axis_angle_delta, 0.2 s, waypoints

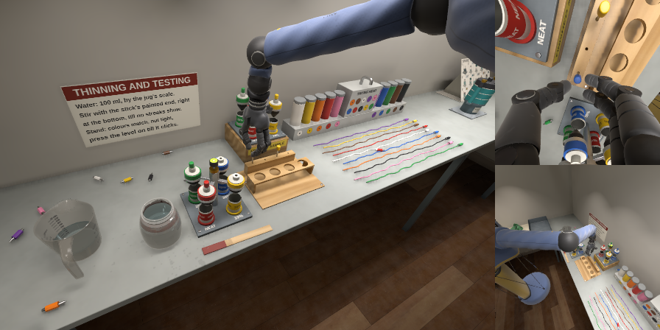R 808 -543 135, 1 -1 -100, -100 2 -1, 22, tips 0 -23 176, 15 22 178, -15 21 178. Base. Camera 280 45 695, 53 -57 -63, -69 -72 7

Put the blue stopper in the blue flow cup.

position: 0.0 -0.1 -1.8; rotation: 0.69 0.72 0.07 0.1; gripper: 2.2; thumb: 0.0 0.0 0.0; index: 0.0 0.0 0.0; middle: 0.0 -0.1 0.0
base: 0.0 0.0 0.0
